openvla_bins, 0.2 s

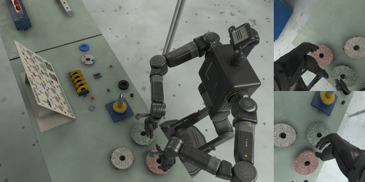R 74 247 1436, 7 94 33, -29 -30 91, 12, tips 15 34 125, 24 60 126, 6 61 125, -10 41 66, -21 39 59. L 115 346 1348, -28 -6 96, -15 -98 -10, 96, tips 15 12 123, 21 -106 124, 4 -106 125, -13 -107 122, -28 -104 102. Base. Camera 2294, 11 -56 -82

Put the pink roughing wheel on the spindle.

128 128 128 128 128 128 32 128 128 128 128 128 128 128 128 128 128 128 128 128 128 128 128 129 128 128 128 128 255 128 128 128 128 128 128 128 128 128 128 128 128 128 128 128 105 168 112
